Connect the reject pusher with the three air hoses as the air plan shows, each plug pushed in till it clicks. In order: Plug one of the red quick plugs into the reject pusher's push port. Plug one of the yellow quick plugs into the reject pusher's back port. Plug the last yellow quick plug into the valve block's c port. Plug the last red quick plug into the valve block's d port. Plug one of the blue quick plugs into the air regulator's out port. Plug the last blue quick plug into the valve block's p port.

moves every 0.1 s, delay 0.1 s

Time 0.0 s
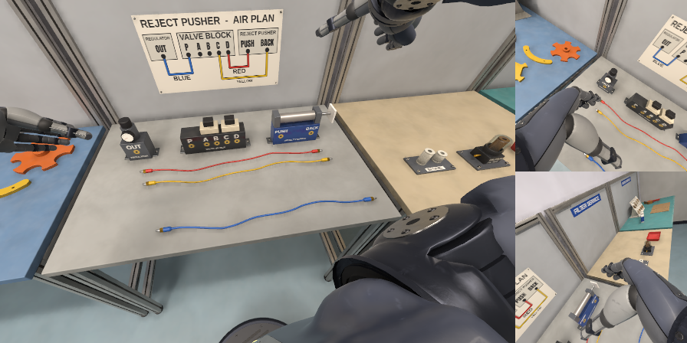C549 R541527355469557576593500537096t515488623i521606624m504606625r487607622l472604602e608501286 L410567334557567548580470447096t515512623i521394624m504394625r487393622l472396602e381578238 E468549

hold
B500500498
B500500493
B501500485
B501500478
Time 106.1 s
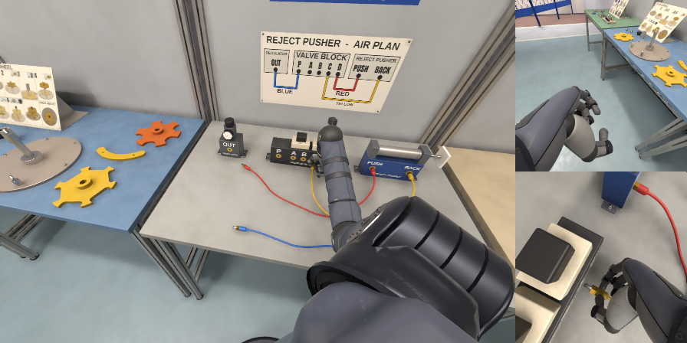C546 R555650404451578537581557488002t519534606i519557608m507545563r490544555l478542550e559624312 L366600236519581556597492479014t517474607i517432608m507457574r490460566l479461560e414594137 E458545

R501500502
R501499504
R501499504
R501500504
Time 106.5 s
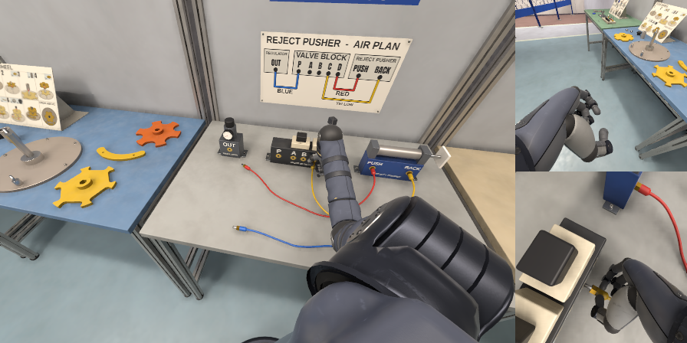C546 R555650405450578537581557488002t519534606i519557608m507545563r490544555l478542550e559623313 L366600236519581556597492479014t517474607i517432608m507457574r490460566l479461560e414594138 E458545

R502499504
R502498504
R502498503t501508496i502490493r500500501
Rt501510495i502488492
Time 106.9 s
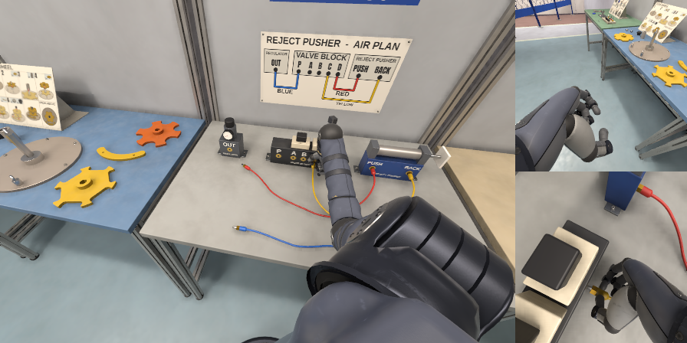C546 R556650406451579537581557488002t518534606i519558608m507545563r490544555l478542550e559622314 L366600236519581556597492479014t517474607i517432608m507457574r490460566l479461560e414594138 E458545

Rt502512494i502486490
Rt502514493i501483488
Rt503516491i501482487
Rt504518490
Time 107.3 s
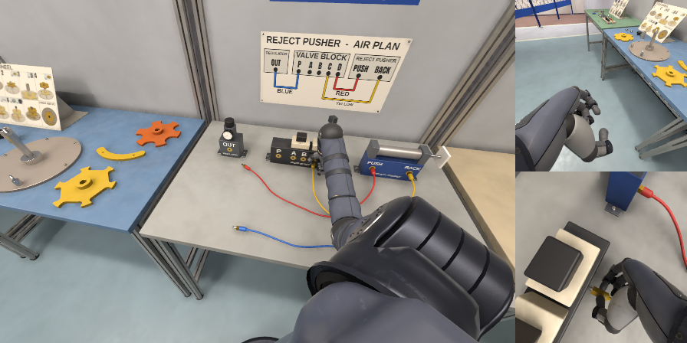C546 R556650406450578537581557488002t517534606i518557608m507545563r490544556l478542551e559622314 L366600236519581556597492479014t517474607i517432608m507457574r490460566l479461560e414594137 E458545

R501500502t504515492i504484489
R501500505t503513494i503486491r500500499
R502499507t503515492i503485489
R502500507t504517491i504483488
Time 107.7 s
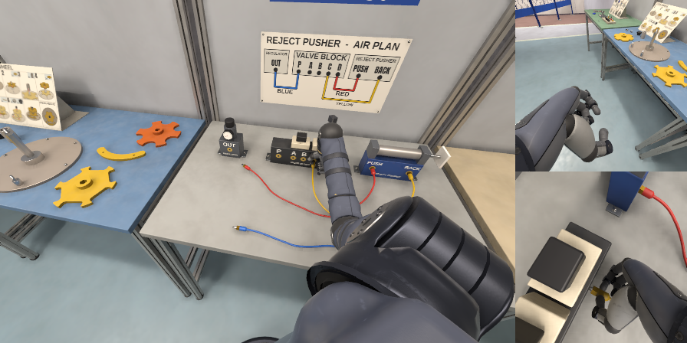C545 R556650407450578537581557488002t517534606i518557608m507545563r490544556l478542551e559622315 L366600236519581556597492479014t517474607i517432608m507457574r490460566l479461560e414594138 E458545

R502500509t504518490i504483487
R502499510
R503499511
R503500513
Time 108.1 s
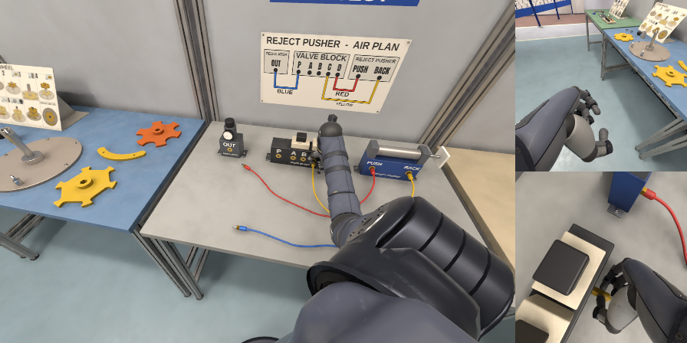C545 R557650409451579537581557488002t516534606i518558608m507545563r490544555l478542550e559621317 L366600236519580556597492479014t517474607i517432608m507457574r490460566l479461560e414594138 E458545

R503500512
R503500511t504518489i504483488
R503500511
hold
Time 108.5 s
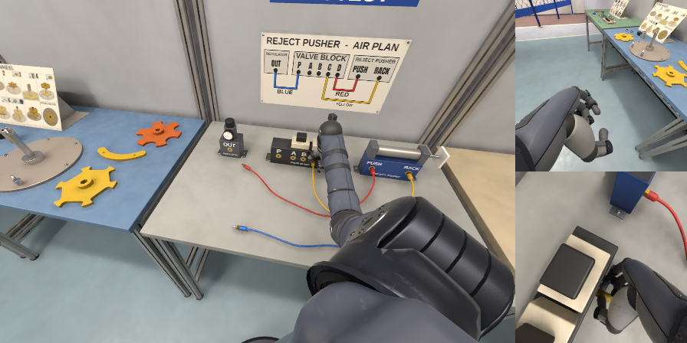C545 R557650411451579537581557488002t514534606i518558608m507545563r490544555l478542550e559620319 L366600236519580556597492479014t517474607i517432608m507457574r490460566l479461560e414594139 E458545

hold
R502500508e504497503
R501500504
R500500499
